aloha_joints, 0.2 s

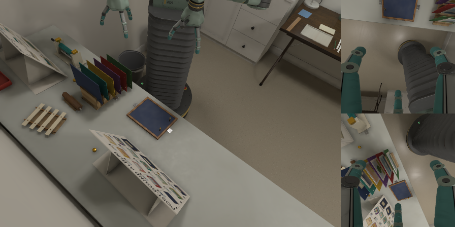R joints -27 133 37 126 -82 84 119, 357 -269 341, 0 0 -100, 0 100 0, 142, tips 0 -82 147, 71 41 147, -71 41 147. L joints 112 20 -87 97 -109 120 -52, 445 52 374, 0 0 -100, 0 -100 0, 142, tips 0 82 147, 71 -41 147, -71 -41 147. Torso joints 403. Base. Camera 1266 -69 968, -56 8 -82, -4 99 12
[1.960, 0.345, -1.527, 1.687, -1.898, 2.096, -0.909, 1.00, 0.000, 0.082, 0.147, 0.071, -0.041, 0.147, -0.071, -0.041, 0.147, -0.467, 2.315, 0.645, 2.192, -1.422, 1.473, 2.076, 1.00, 0.000, -0.082, 0.147, 0.071, 0.041, 0.147, -0.071, 0.041, 0.147, 0.403, 0.000, 0.000, 0.000]

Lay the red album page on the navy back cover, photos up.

[1.958, 0.339, -1.533, 1.671, -1.899, 2.096, -0.921, 1.00, 0.000, 0.082, 0.147, 0.071, -0.041, 0.147, -0.071, -0.041, 0.147, -0.476, 2.317, 0.644, 2.180, -1.422, 1.471, 2.068, 1.00, 0.000, -0.082, 0.147, 0.071, 0.041, 0.147, -0.071, 0.041, 0.147, 0.403, -0.009, 0.002, 0.019]
